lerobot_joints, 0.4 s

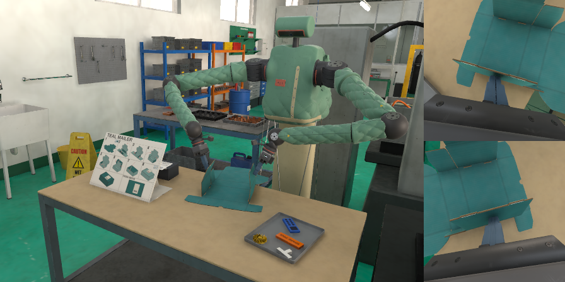R joints 72 59 -99 111 87 -47 -55, 682 -233 135, 6 44 -89, 97 18 16, 0. L joints 68 41 -99 122 46 -57 17, 616 15 135, 28 -36 -89, -93 -32 -16, 0. Torso joints 852. Base. Camera 2021 574 745, -83 -48 -29, -51 86 2
{"right_j1.pos": 72.4, "right_j2.pos": 59.1, "right_j3.pos": -99.4, "right_j4.pos": 110.6, "right_j5.pos": 87.4, "right_j6.pos": -47.3, "right_j7.pos": -55.5, "right_grip.pos": 0, "left_j1.pos": 67.5, "left_j2.pos": 41.4, "left_j3.pos": -98.6, "left_j4.pos": 121.7, "left_j5.pos": 45.8, "left_j6.pos": -57.3, "left_j7.pos": 17.3, "left_grip.pos": 0, "t1.pos": 852.5, "forward.pos": 0.0, "left.pos": 0.0, "turn_left.pos": 0.0}

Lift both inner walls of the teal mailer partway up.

{"right_j1.pos": 72.3, "right_j2.pos": 63.3, "right_j3.pos": -98.9, "right_j4.pos": 105.4, "right_j5.pos": 94.6, "right_j6.pos": -48.4, "right_j7.pos": -67.4, "right_grip.pos": 0, "left_j1.pos": 66.9, "left_j2.pos": 50.9, "left_j3.pos": -100.0, "left_j4.pos": 125.5, "left_j5.pos": 46.4, "left_j6.pos": -53.5, "left_j7.pos": 12.3, "left_grip.pos": 5, "t1.pos": 852.2, "forward.pos": 0.2, "left.pos": 0.0, "turn_left.pos": 0.0}
